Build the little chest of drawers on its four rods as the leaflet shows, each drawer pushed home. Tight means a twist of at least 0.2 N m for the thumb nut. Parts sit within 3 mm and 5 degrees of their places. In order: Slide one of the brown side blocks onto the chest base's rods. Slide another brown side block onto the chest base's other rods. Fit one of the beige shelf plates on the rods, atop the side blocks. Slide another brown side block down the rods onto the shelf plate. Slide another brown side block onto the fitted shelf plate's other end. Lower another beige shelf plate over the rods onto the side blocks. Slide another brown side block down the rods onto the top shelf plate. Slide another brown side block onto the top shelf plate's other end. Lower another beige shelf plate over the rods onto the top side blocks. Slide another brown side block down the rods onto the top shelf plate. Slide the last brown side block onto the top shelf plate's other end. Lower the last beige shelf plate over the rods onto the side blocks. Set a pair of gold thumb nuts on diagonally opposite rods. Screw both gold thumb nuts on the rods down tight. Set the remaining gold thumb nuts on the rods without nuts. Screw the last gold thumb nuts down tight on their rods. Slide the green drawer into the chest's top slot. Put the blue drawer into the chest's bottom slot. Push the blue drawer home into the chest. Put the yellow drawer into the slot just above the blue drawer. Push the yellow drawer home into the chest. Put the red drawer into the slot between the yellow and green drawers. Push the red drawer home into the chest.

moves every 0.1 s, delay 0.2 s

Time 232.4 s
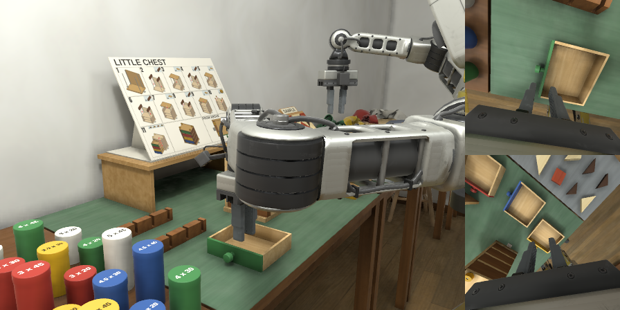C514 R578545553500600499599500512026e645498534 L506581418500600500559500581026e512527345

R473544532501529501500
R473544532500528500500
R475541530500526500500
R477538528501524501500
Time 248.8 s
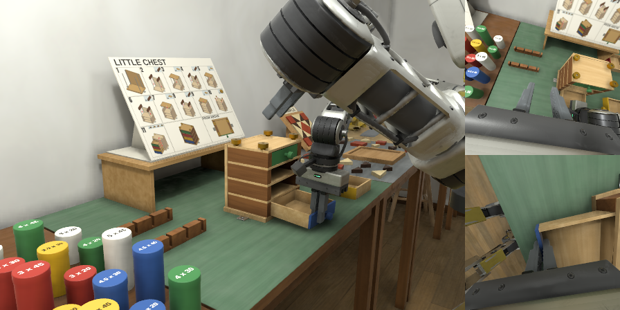C514 R551593464495600503423494563005e593513517 L519526435446574540560500580032e520496347

R488495514497497496500
R496498504499499499517
R500494500
R500488500501501501500
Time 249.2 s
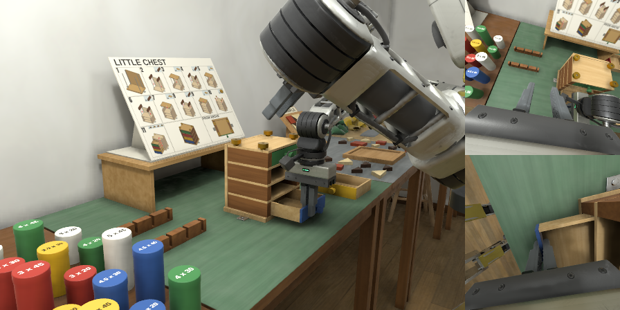C514 R546592469500600499420500560014e594515518 L519526435446574540560500580032e520496347

R501482500500505503500
R502478500499511506510
R503480499499519510500e515481506
R504486500498526514500e517480506
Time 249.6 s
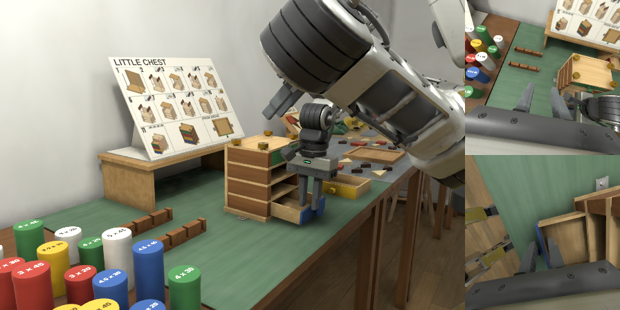C514 R546584469495600499426496567032e597511520 L519526435446574540560500580032e520496347

R505491500498531516500e516484506
R505493500498533517500
R505496501497534518500
R506499502497534518500 L500500500
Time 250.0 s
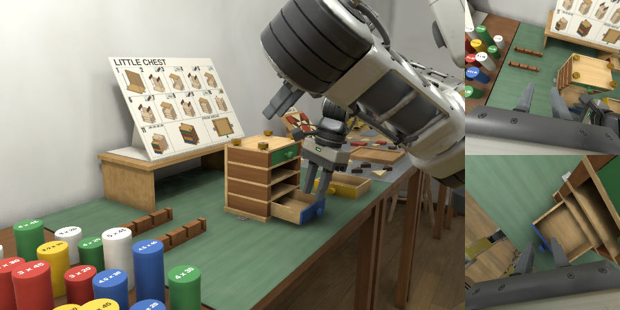C514 R548579469472596504464485592032e604503522 L519526435446574540560500580032e520496347

R507501502497533518500
R507502502498533518500
R507506502498534517500
R507511502497533517500
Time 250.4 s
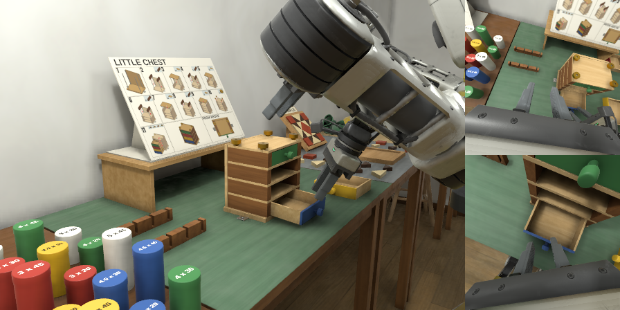C514 R551579470452586520517487598032e602503520 L519526435446574540560500580032e520496347

R505518503498527515500e473520483
R503523504499521511500e476522484
R501520503499512506500e485518490
R500514502499505503500
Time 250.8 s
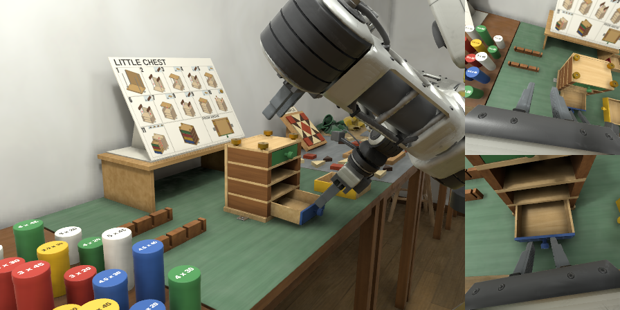C514 R554587471446575538556498583032e591511513 L519526435446574540560500580032e520496347

R498507502
R497503503
R493500505
R489500508
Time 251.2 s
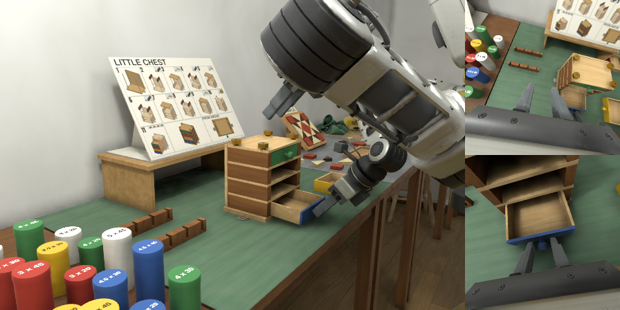C514 R553591472446574540560501580032e589514513 L519526435446574540560500580032e520495347

R485500512
R482500514
R481499515
R482499515e506497505
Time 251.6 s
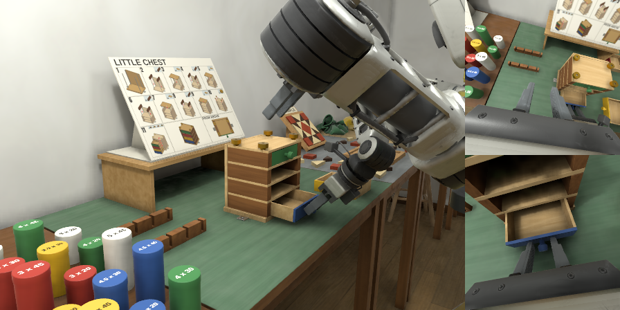C514 R546591477446574540560500580032e592514515 L519526435446574540560500580032e520495347

R482500514e504496503
R483500513
R486500511
R490500508
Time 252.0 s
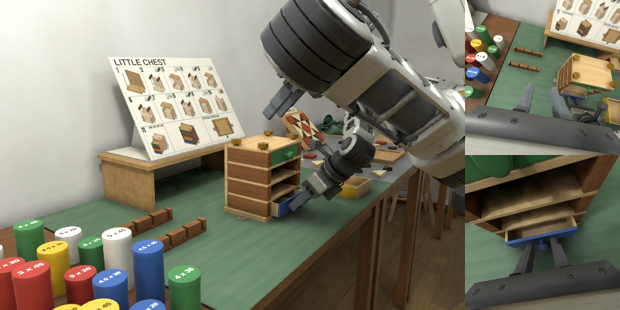C514 R538590483446574540560500580032e594513517 L519526435446574540560500580032e520495347

R494500505
R497500502
R499500501
hold
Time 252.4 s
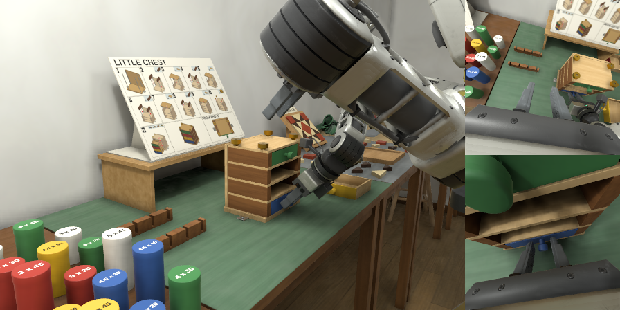C514 R535590485446574540560500580032e595513518 L519526435446574540560500580032e520495347

hold
R503497497
R508493494500500499500
R514488492498500497500
R519485495495501494494
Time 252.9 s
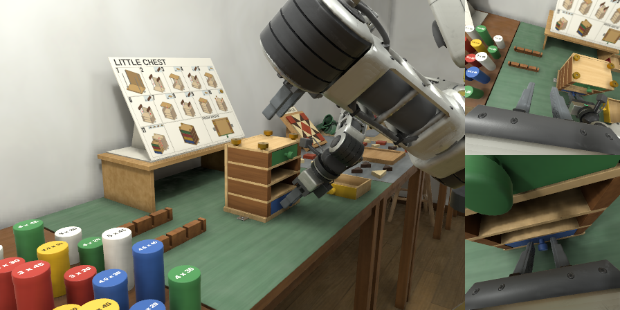C514 R536590485446574540560500580032e595512518 L519526435446574540560500580032e520495347

R525484505491501488500e526484515
R531485516487501483500e541484524
R537488526484501482500e553490529
R542491533484501482500
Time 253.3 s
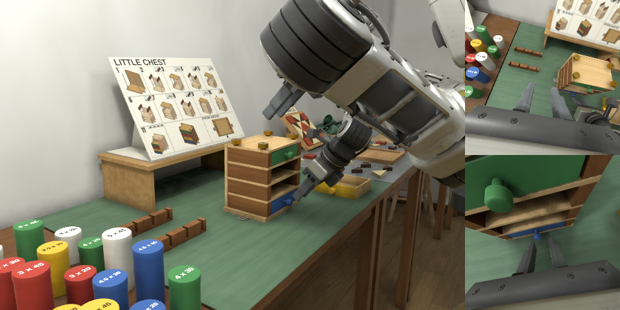C514 R546583485458585533561500579026e606506525 L519526435446574540560500580032e520496347

R544496538486501483500
R545501540487501484500
R544503539489501485500
R541503536491501488500
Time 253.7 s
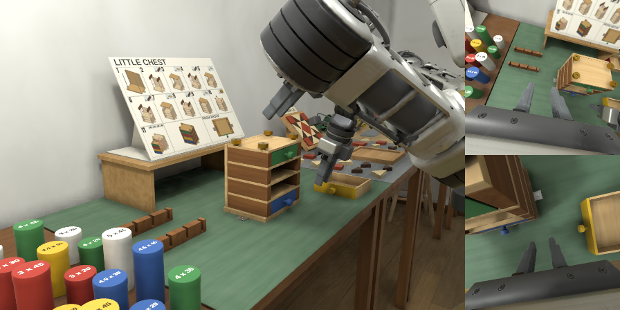C514 R564580500482598513562501578026e632508537 L519526435446574540560500580032e520495347

R531503527494501491500
R520502518496501494500
R509501509
hold
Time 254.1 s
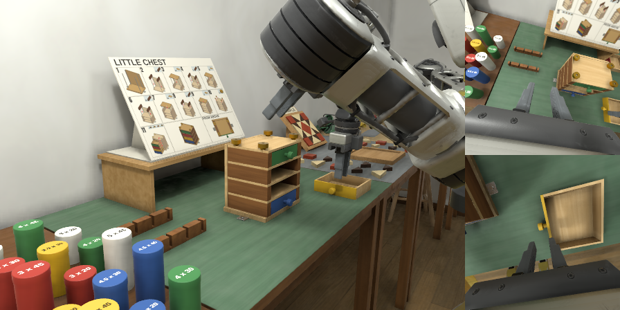C514 R579581514498600501563501577026e647513539 L519526435446574540560500580032e520495347

R500500500500500499500
hold
hold
R500505500
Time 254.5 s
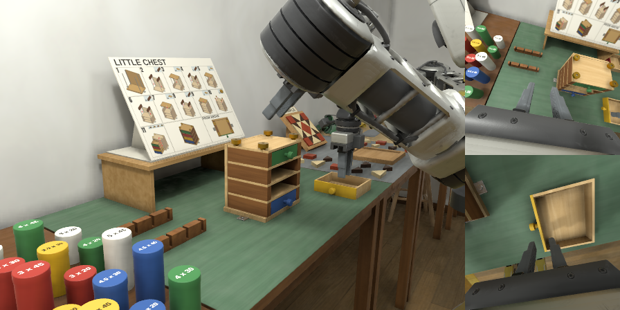C514 R580581515500600499563500577026e647513539 L519526435446574540560500580032e520495347

R500512500e498500500
R500519500
R499523500
R500523500
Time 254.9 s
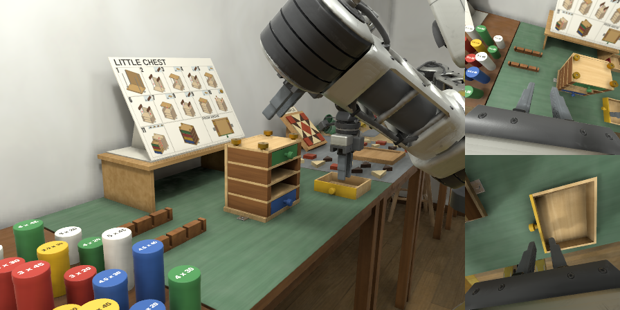C514 R580585515500600500564500577026e646514539 L519526435446574540560500580032e520496347

R500519500
R500512500
R500506500
R500502500
